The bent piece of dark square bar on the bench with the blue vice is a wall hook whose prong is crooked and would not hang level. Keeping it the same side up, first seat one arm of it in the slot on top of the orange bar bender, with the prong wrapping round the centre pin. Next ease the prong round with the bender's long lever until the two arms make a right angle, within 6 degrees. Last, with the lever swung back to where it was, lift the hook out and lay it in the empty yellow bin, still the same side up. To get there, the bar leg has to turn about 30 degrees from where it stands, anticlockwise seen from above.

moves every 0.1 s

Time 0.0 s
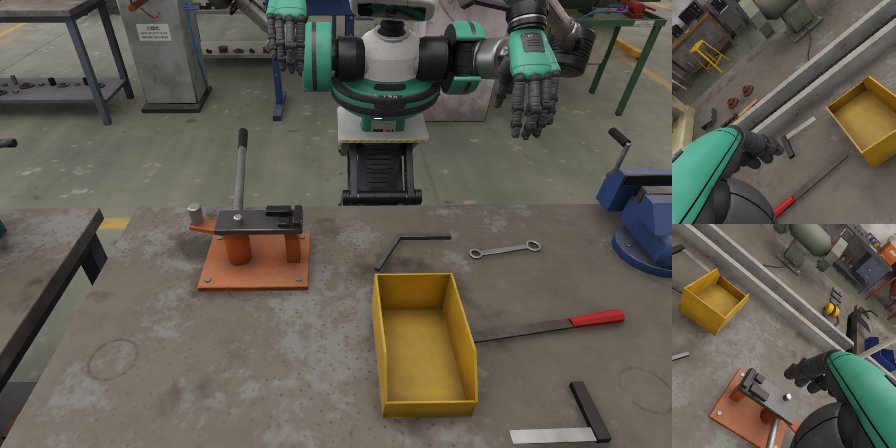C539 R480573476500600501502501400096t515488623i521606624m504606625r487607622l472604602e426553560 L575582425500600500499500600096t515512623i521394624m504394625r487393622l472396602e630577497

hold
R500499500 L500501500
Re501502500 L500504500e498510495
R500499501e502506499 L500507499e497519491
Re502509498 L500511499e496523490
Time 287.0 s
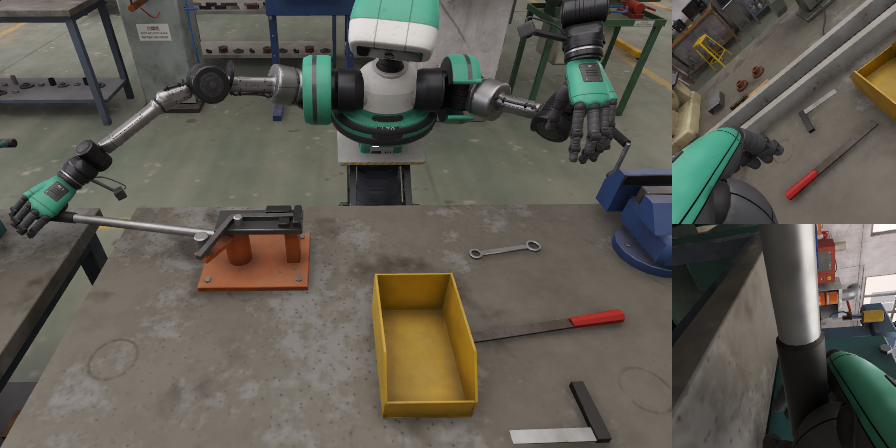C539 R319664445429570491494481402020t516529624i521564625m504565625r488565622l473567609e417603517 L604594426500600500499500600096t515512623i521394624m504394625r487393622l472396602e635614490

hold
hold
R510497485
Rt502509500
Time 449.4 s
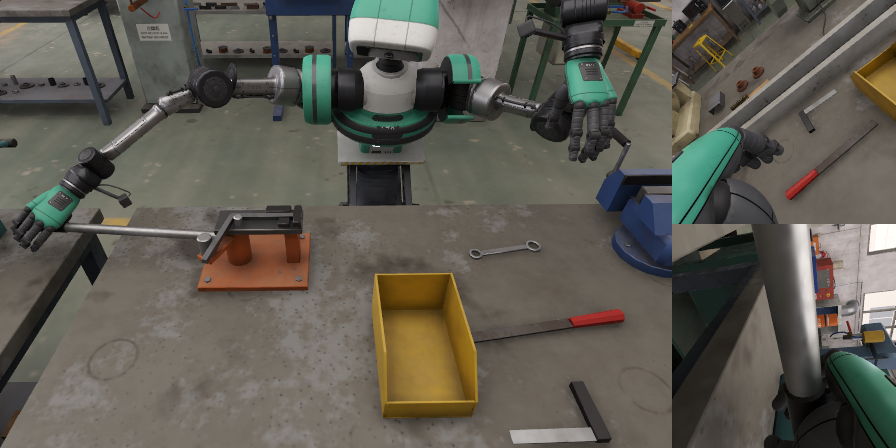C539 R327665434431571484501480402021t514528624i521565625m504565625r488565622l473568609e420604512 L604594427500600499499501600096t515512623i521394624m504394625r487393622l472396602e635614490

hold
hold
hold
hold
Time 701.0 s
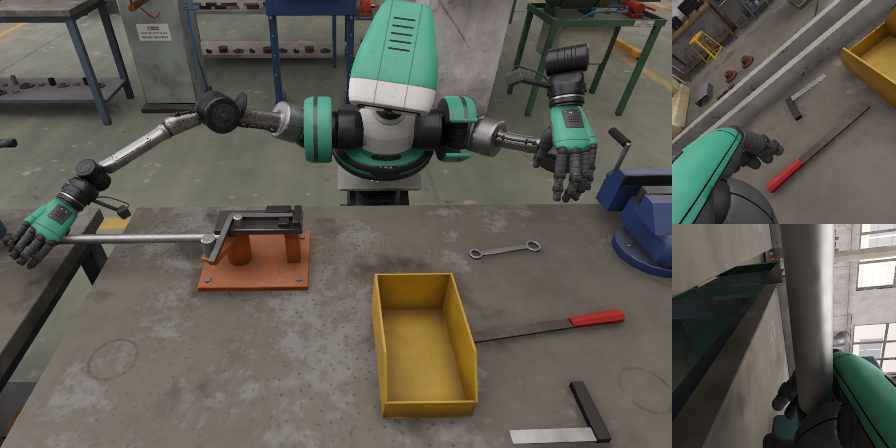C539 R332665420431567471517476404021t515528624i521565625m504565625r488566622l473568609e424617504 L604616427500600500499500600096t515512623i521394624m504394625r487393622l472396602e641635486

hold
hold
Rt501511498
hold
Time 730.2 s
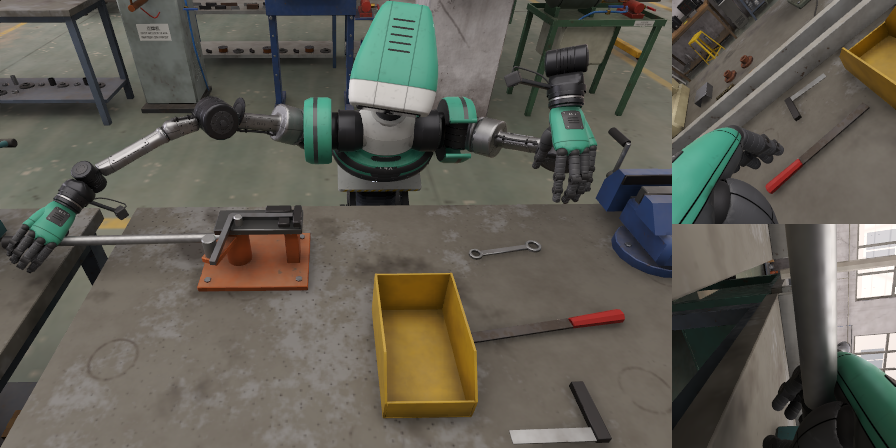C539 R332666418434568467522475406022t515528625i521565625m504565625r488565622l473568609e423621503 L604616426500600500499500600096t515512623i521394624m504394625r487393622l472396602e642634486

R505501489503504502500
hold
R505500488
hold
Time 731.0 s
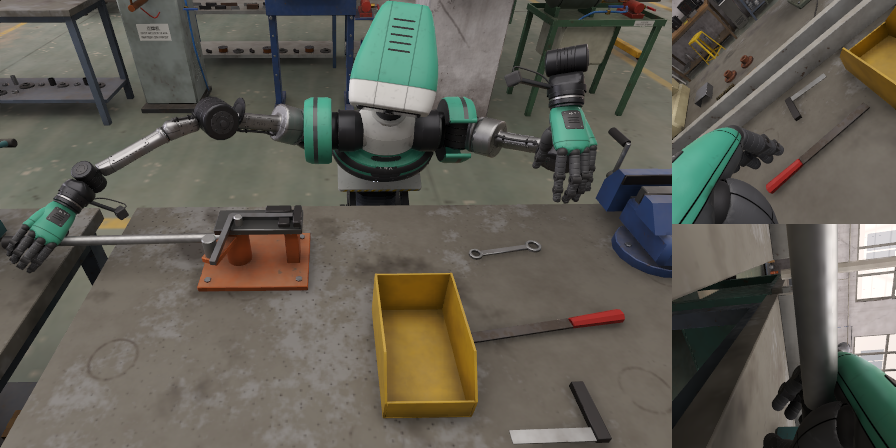C539 R332666418434567467523475406020t515529624i521565625m504565625r488565622l473568609e423621503 L604616426500600500499500600096t515512623i521394624m504394625r487393622l472396602e642634486

R505501488
hold
Rt502505500
hold
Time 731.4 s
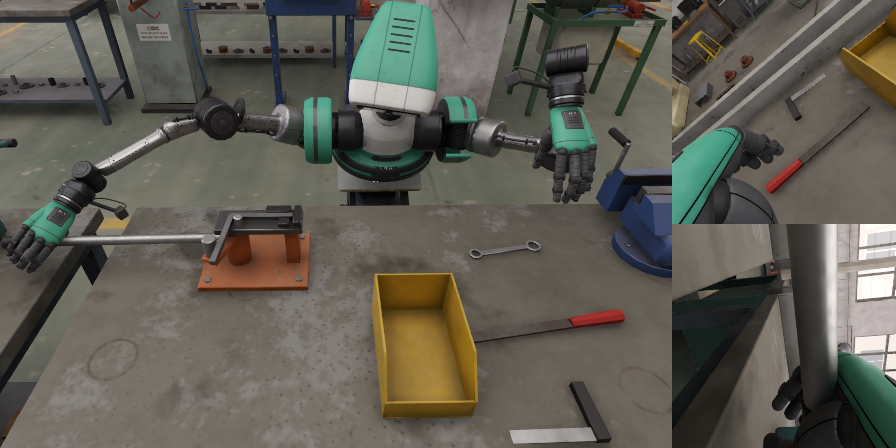C539 R332666418434567467523475406021t515529624i521565625m504565625r488565622l473568609e423621503 L604616426500600500499500600096t515512623i521394624m504394625r487393622l472396602e642634486

hold
R506501488
hold
R506501487503504501500
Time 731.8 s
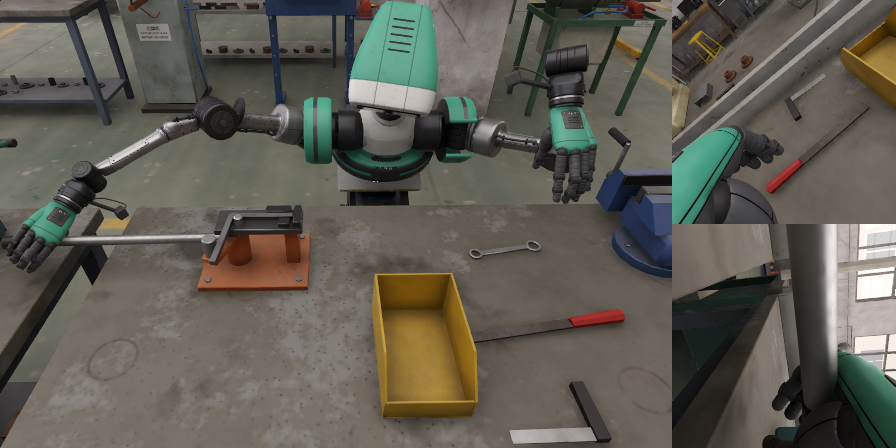C539 R332666418434567466523475406022t515528625i521565625m504565625r488565622l473568609e423621503 L604616426500600500499500600096t515512623i521394624m504394625r487393622l472396602e642634486

Rt502507499
hold
hold
Rt502507499
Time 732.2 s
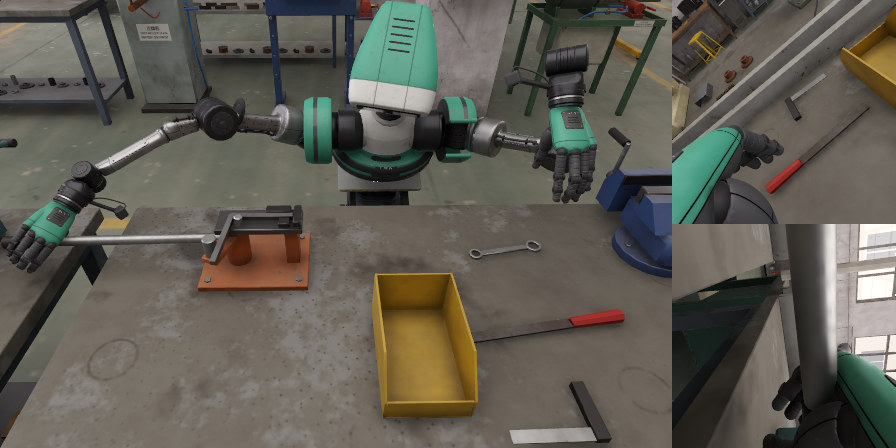C539 R332666418434568466523475406021t515529624i521565625m504565625r488565622l473568609e423621503 L604616426500600500499500600096t515512623i521394624m504394625r487393622l472396602e642634486

R506501486
hold
hold
hold
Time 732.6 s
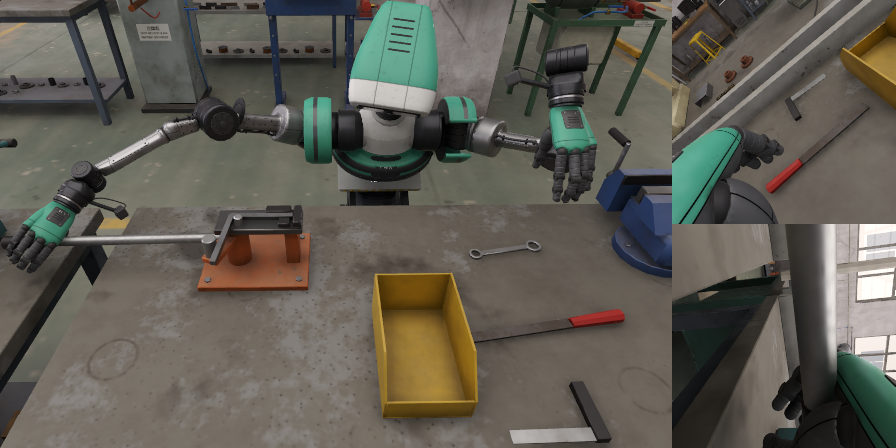C539 R332666418435568466523475406021t515529624i521565625m504565625r488565622l473568609e423621503 L604616426500600500499500600096t515512623i521394624m504394625r487393622l472396602e642634486

hold
Rt501506500
hold
hold
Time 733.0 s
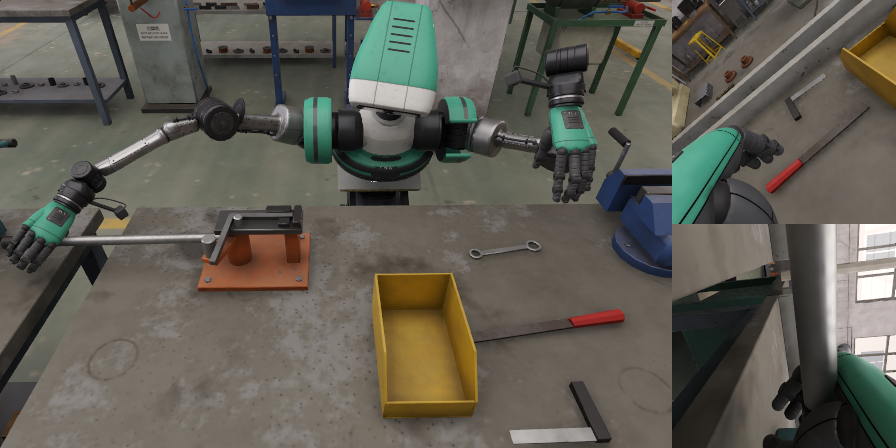C539 R332666418435568466523475406022t515528625i521565625m504565625r488565622l473568609e423621503 L604616426500600500499500600096t515512623i521394624m504394625r487393622l472396602e642634486

R507501486
Rt502508499
R507501486503504501500
hold
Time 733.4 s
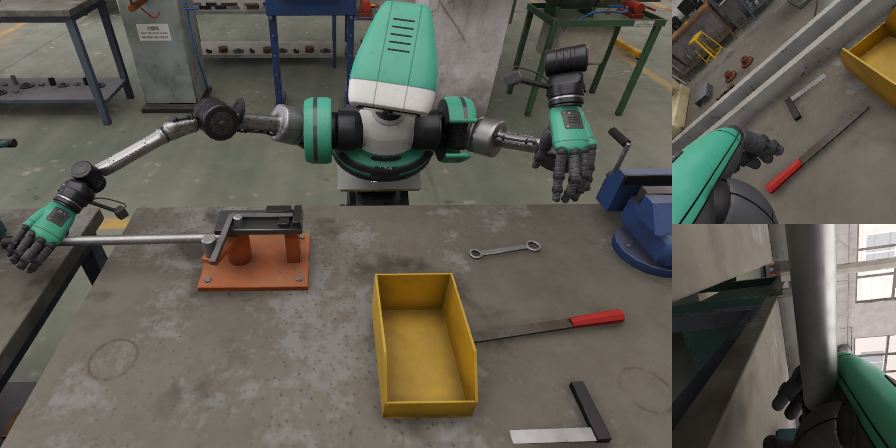C539 R332666418435568466523475406021t515529625i521565625m504565625r488565622l473568609e423621503 L604616426500600500499500600096t515512623i521394624m504394625r487393622l472396602e642634486

R506500487t502507499
L501502496
hold
hold
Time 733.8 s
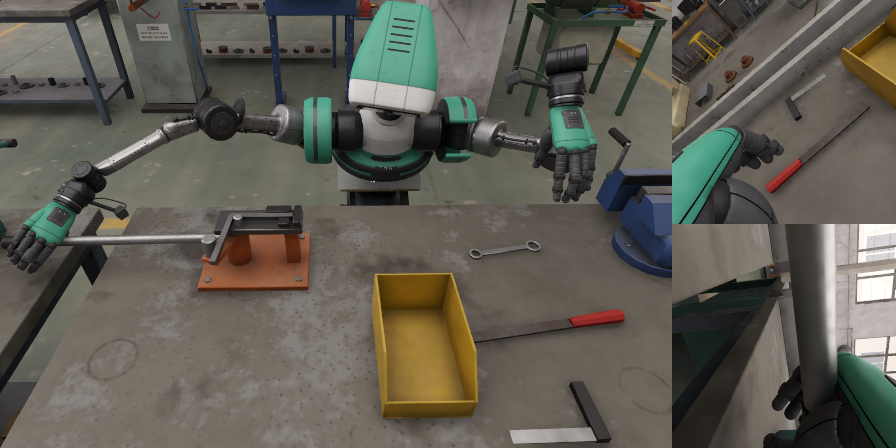C539 R332666418435568466524475406021t515529624i521565625m504565625r488565622l473568609e423621503 L604616426500600500499500600096t515512623i521394624m504394625r487393622l472396602e642634486

hold
hold
Rt502506499
hold
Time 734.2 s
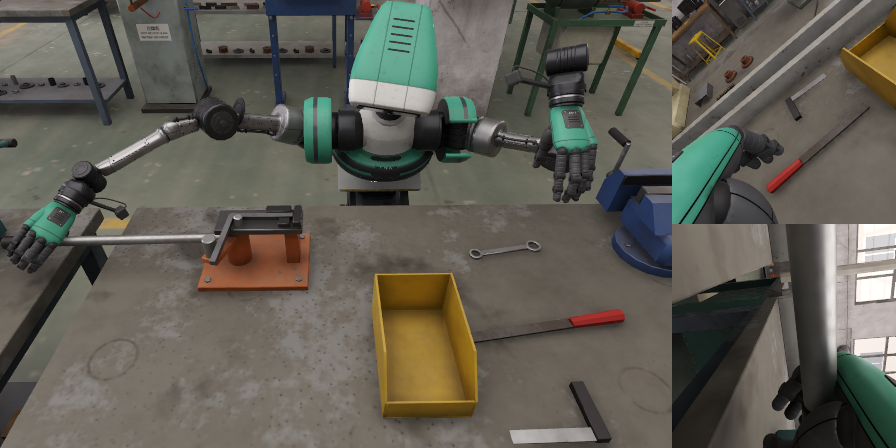C539 R332666418435567465524475406021t515529624i521565625m504565625r488565622l473568609e423621503 L604616426500600500499500600096t515512623i521394624m504394625r487393622l472396602e642634486

R506501485
hold
hold
hold
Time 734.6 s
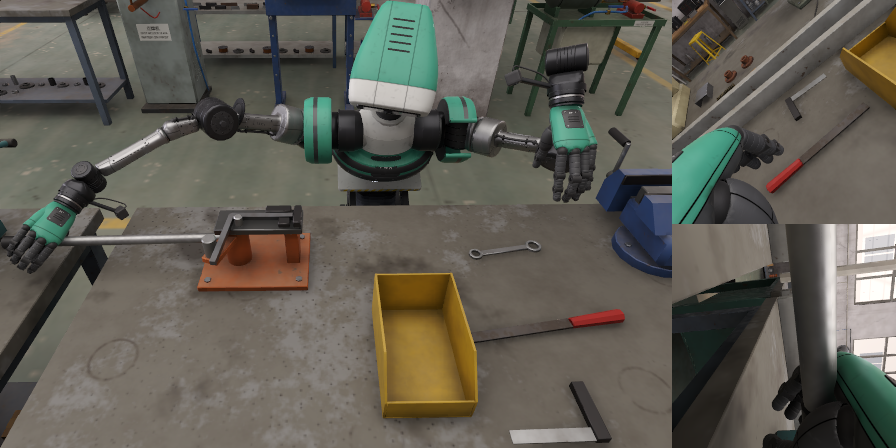C539 R332666418435567465524474406021t515529624i521565625m504565625r488565622l473568609e423621503 L604616426500600500499500600096t515512623i521394624m504394625r487393622l472396602e642634486

hold
hold
R506501485
Rt501507500
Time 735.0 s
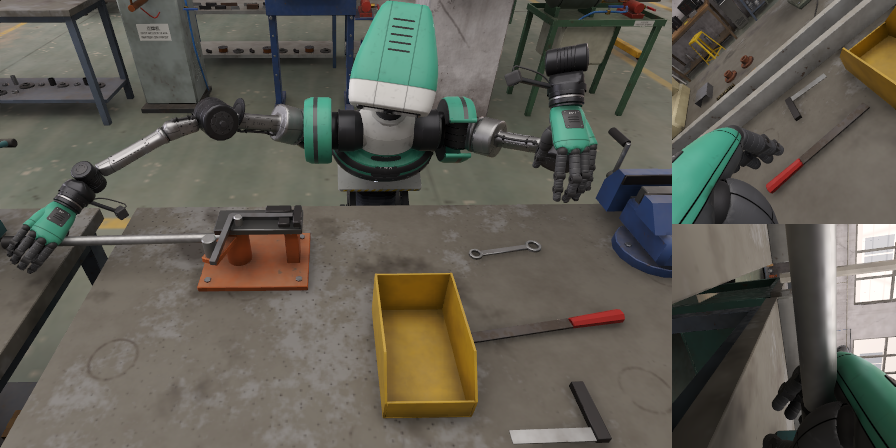C539 R332666418435567465524474406021t515529624i521565625m504565625r488565622l473568609e422621503 L604616426500600500499500600096t515512623i521394624m504394625r487393622l472396602e642634486

hold
hold
hold
Rt501509499
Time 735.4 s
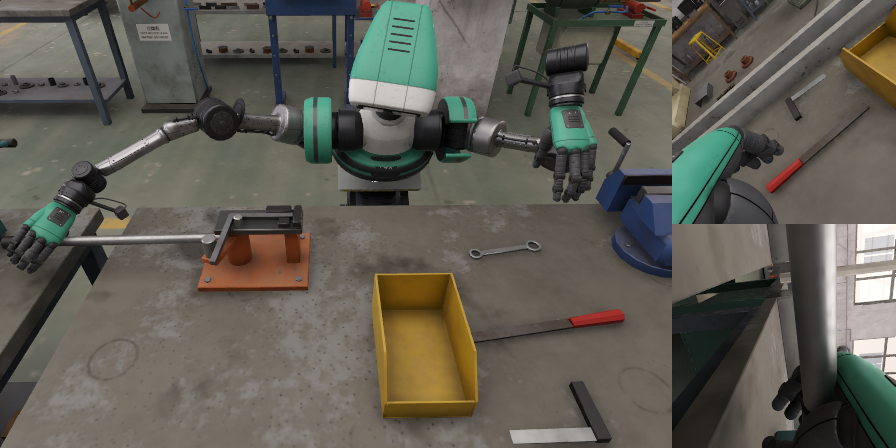C539 R332666418435567465524474406023t515527625i521565625m504565625r488565622l473568609e422621503 L604616426500600500499500600096t515512623i521394624m504394625r487393622l472396602e642634486

R507501485t501510498
R507501485504505501500
hold
Rt502508499
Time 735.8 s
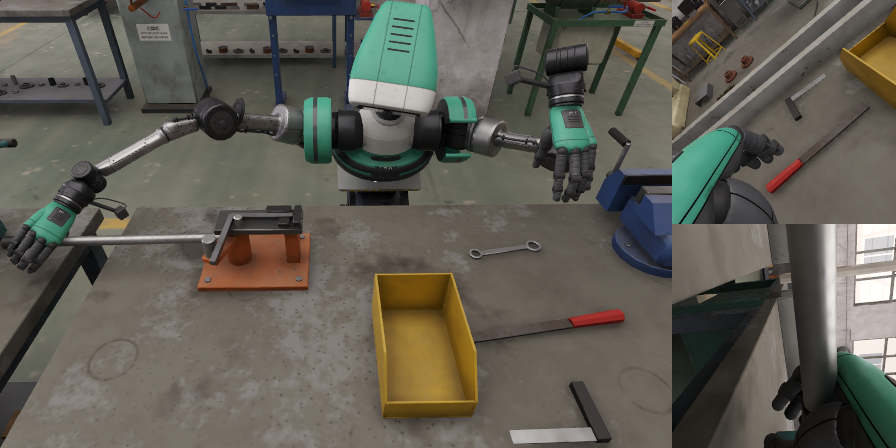C539 R333666418435567465524474406020t514530624i521565625m504565625r488565622l473568609e422621503 L604616426500600500499500600096t515512623i521394624m504394625r487393622l472396602e642634486

hold
hold
hold
hold
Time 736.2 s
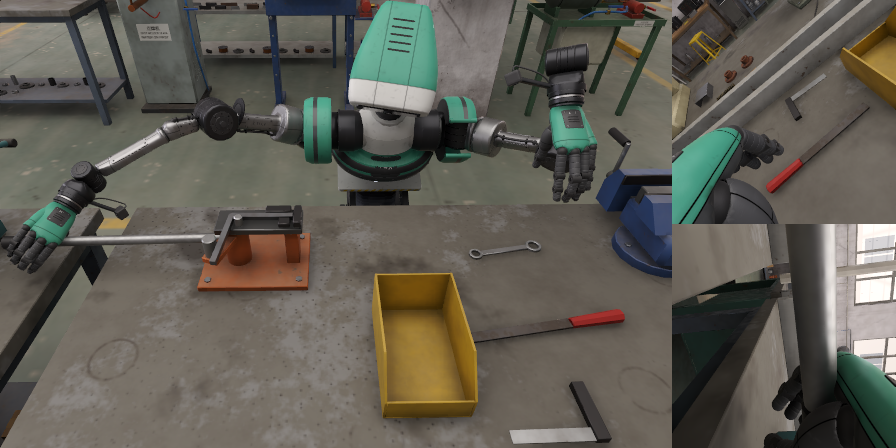C539 R333666418435567465524474406020t514530624i521565625m504565625r488565622l473568609e422621503 L604616426500600500499500600096t515512623i521394624m504394625r487393622l472396602e642634486

Rt503507500
hold
hold
R507501485503505502500
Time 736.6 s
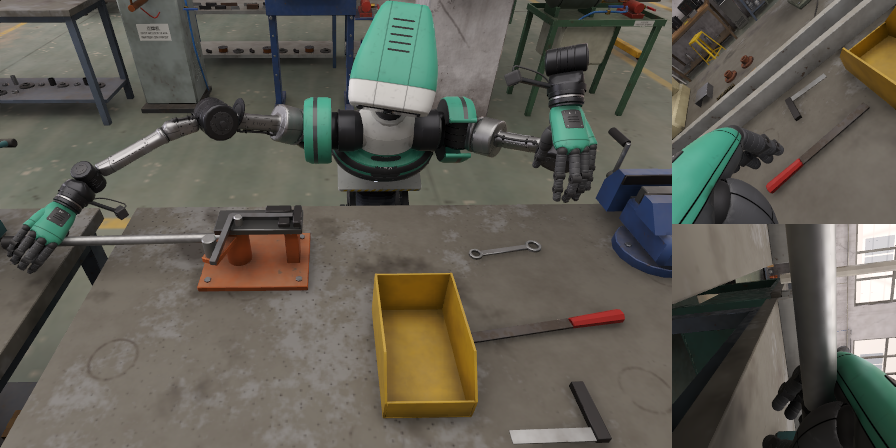C539 R332666418435567465524474406022t515528625i521565625m504565625r488565622l473568609e422621503 L604616426500600500499500600096t515512623i521394624m504394625r487393622l472396602e642634486

hold
R507501485
Rt502509499
R507501484
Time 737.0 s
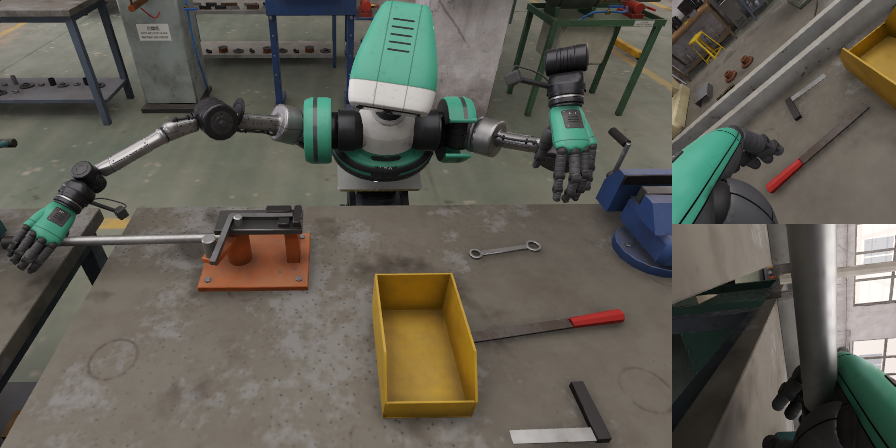C539 R333666418435567464525474407022t515528625i521565625m504565625r488565622l473568609e422621503 L604616426500600500499500600096t515512623i521394624m504394625r487393622l472396602e642634486

hold
Rt502510498
hold
hold
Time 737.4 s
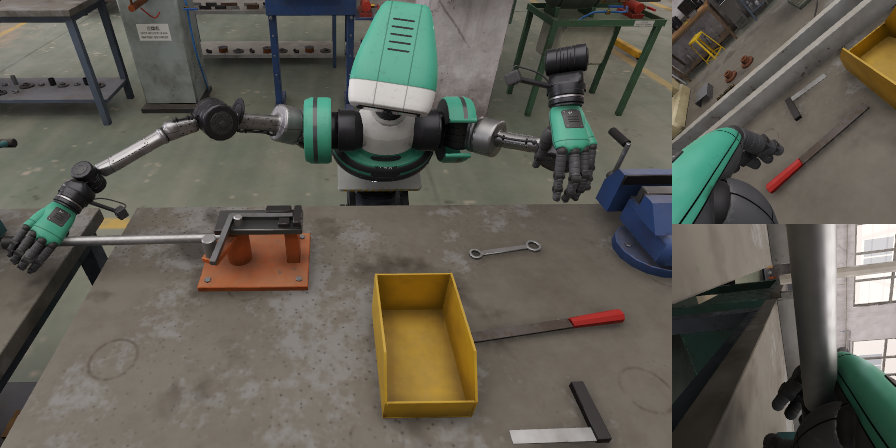C539 R333666418435567464525474407020t515530624i521565625m504565625r488565622l473568609e422621503 L604616426500600500499500600096t515512623i521394624m504394625r487393622l472396602e642634486

hold
hold
Rt502507499
R508501484
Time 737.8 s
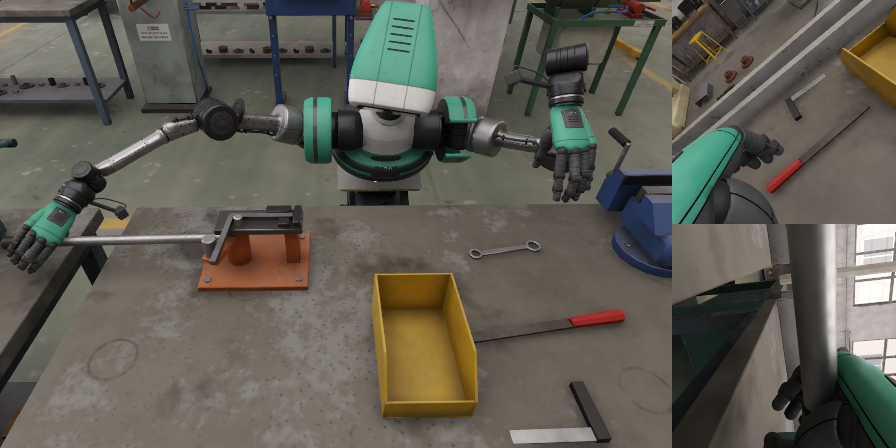C539 R333666418435567464525474407020t515530624i521565625m504565625r488565622l473568609e422621503 L604616426500600500499500600096t515512623i521394624m504394625r487393622l472396602e642634486

Rt502506500
hold
hold
hold
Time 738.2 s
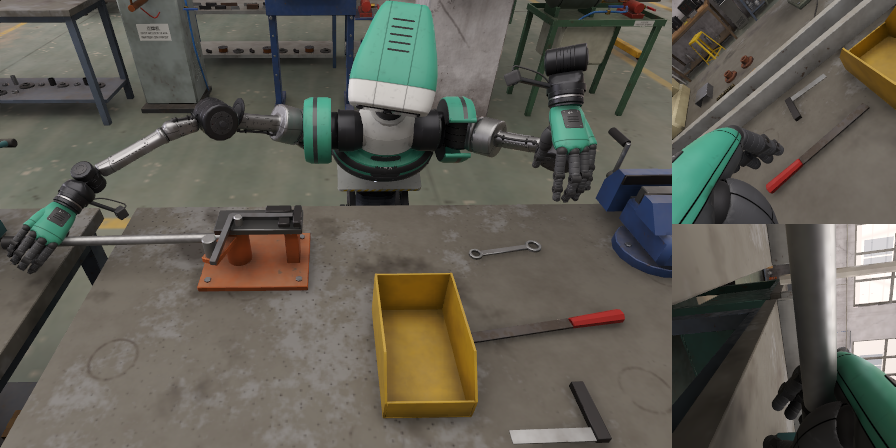C539 R333666417435567464525474407022t514528625i521565625m504565625r488565622l473568609e422621503 L604616426500600500499500600096t515512623i521394624m504394625r487393622l472396602e642634486

hold
Rt503509499
hold
hold
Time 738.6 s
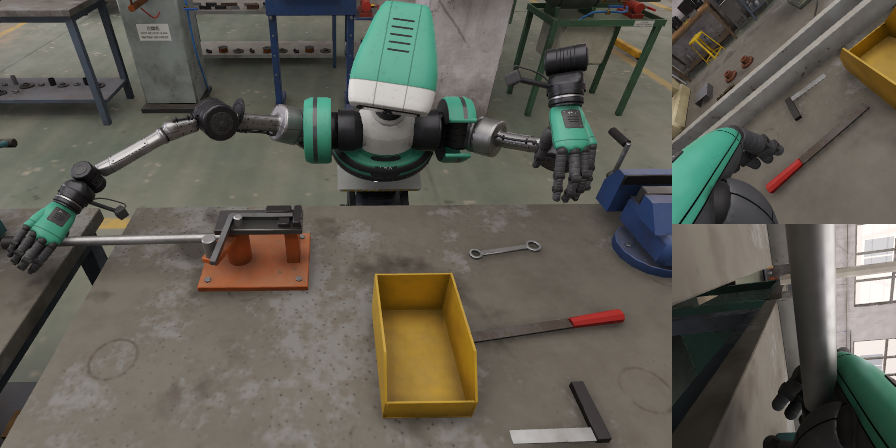C539 R333666417435567464525474407022t514528625i521565625m504565625r488565622l473568609e422621503 L604616426500600500499500600096t515512623i521394624m504394625r487393622l472396602e642634486

Rt503510499
hold
hold
hold
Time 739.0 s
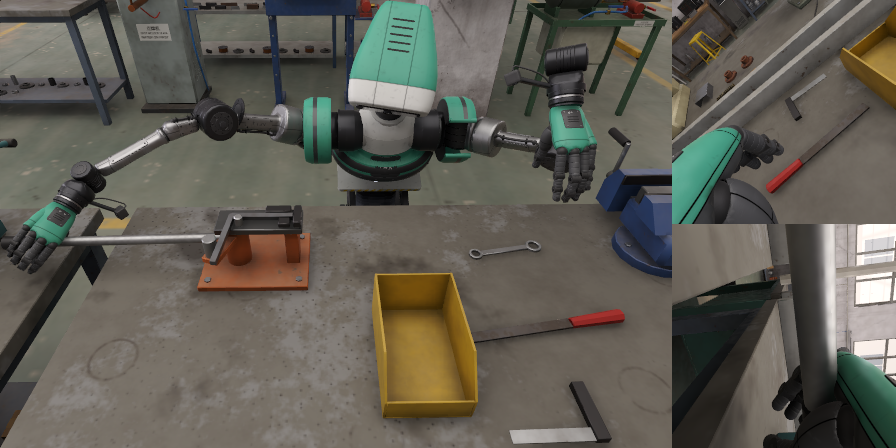C539 R333666418435567464525474407021t515529625i521565625m504565625r488565622l473568609e422621503 L604616426500600500499500600096t515512623i521394624m504394625r487393622l472396602e642634486

hold
hold
hold
hold
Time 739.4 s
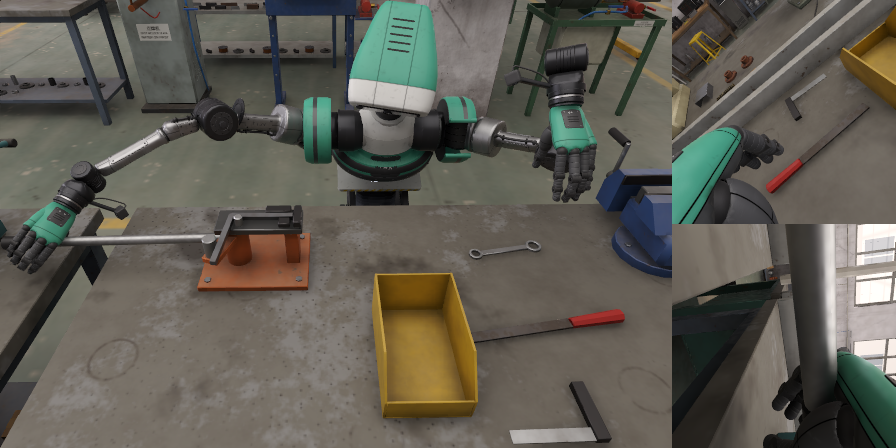C539 R333666418435567464525474407021t515529625i521565625m504565625r488565622l473568609e422621503 L604616426500600500499500600096t515512623i521394624m504394625r487393622l472396602e642634486

hold
hold
hold
Rt503509498
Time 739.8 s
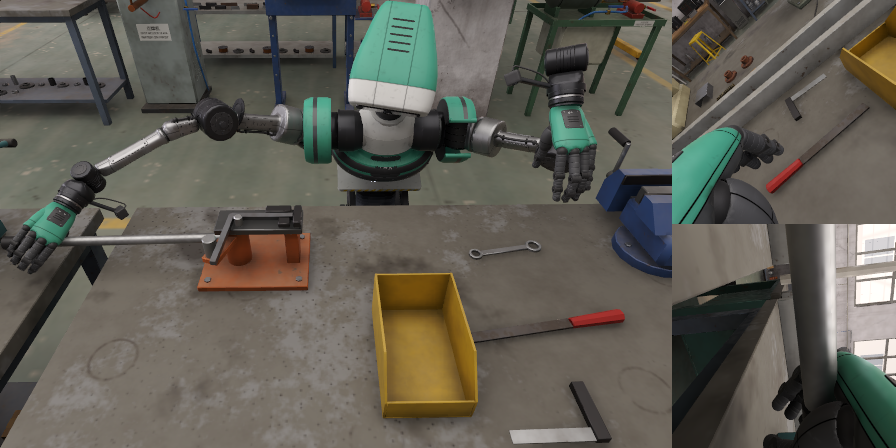C539 R333666418435568464525474407021t515529625i521565625m504565625r488565622l473568609e422621503 L604616426500600500499500600096t515512623i521394624m504394625r487393622l472396602e642634486

R508500483
hold
R508501484503505502500
R508501484
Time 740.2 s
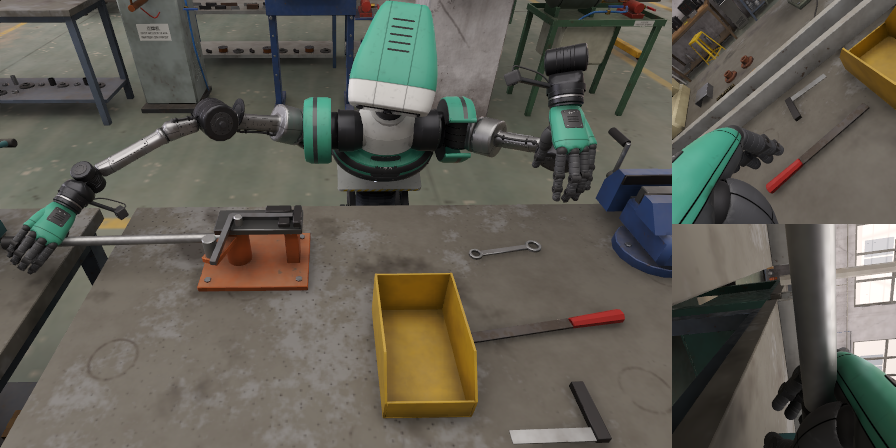C539 R333666417436567464525474407019t515530624i521565625m504565625r488565622l473568609e422622503 L604616426500600500499500600096t515512623i521394624m504394625r487393622l472396602e642634486

R508501484t502507500
Rt502506500
hold
hold
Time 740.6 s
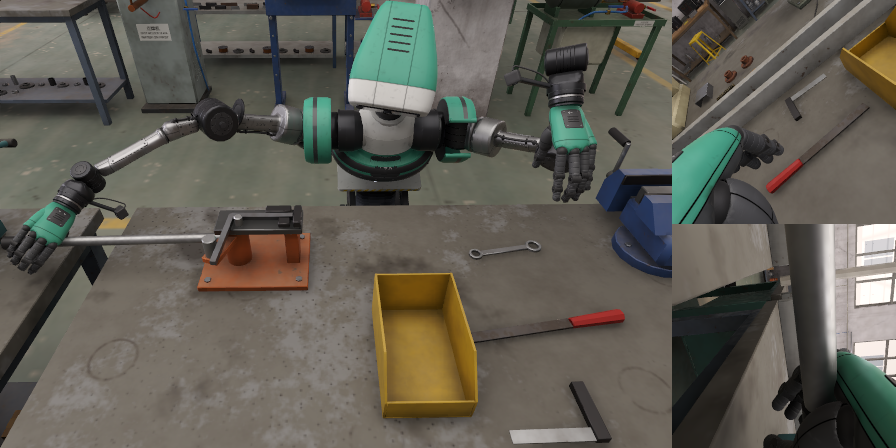C539 R333666417436568464525474407021t514528624i521565625m504565625r488565622l473568609e422622503 L604616426500600500499500600096t515512623i521394624m504394625r487393622l472396602e642634486

hold
hold
hold
R509500483
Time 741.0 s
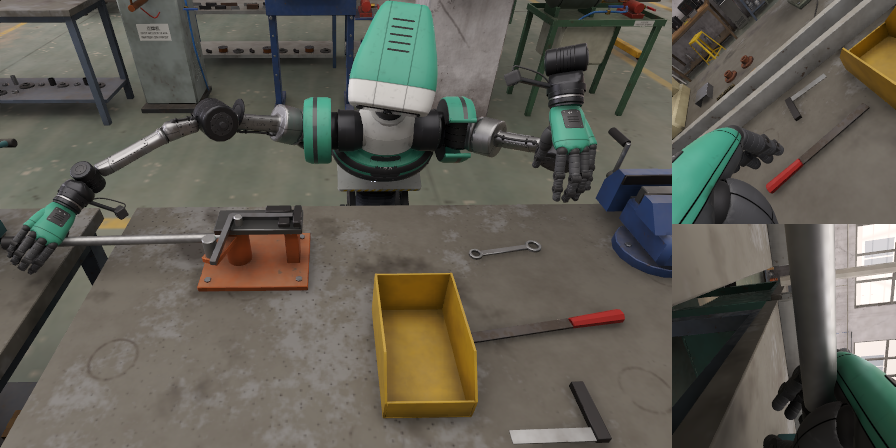C539 R333666417436568464525474407022t514528624i521565625m504565625r488565622l473568609e422622503 L604616426500600500499500600096t515512623i521394624m504394625r487393622l472396602e642634486

Rt503509499
hold
hold
hold
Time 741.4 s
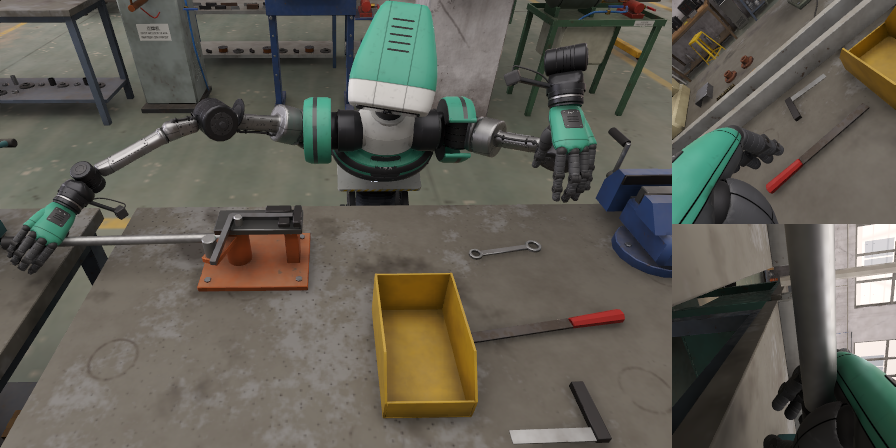C539 R333666417436568464525474407021t514528624i521565625m504565625r488565622l473568609e422622503 L604616426500600500499500600096t515512623i521394624m504394625r487393622l472396602e642634486

hold
hold
hold
hold
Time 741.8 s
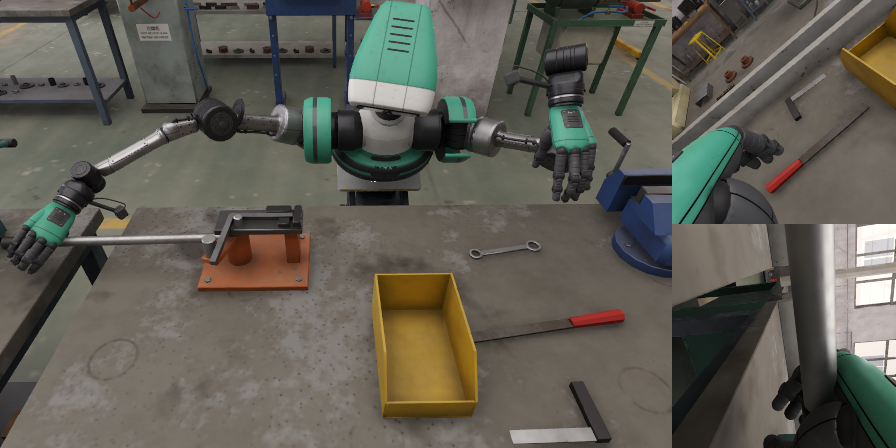C539 R333666417436568464525474407021t514528624i521565625m504565625r488565622l473568609e422622503 L604616426500600500499500600096t515512623i521394624m504394625r487393622l472396602e642634486

hold
Rt503510499
hold
hold
